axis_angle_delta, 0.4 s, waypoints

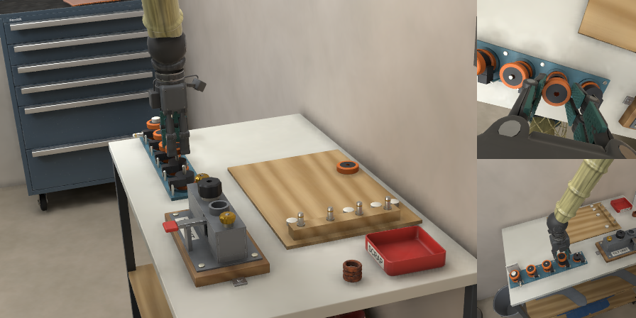R 655 27 82, -1 0 -100, -4 -100 0, 46. Camera 311 -1546 686, 28 88 -38, 95 -32 -6

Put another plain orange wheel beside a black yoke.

position: 0.0 0.0 -1.0; rotation: 0.01 -0.89 -0.46 0.1; gripper: 3.6
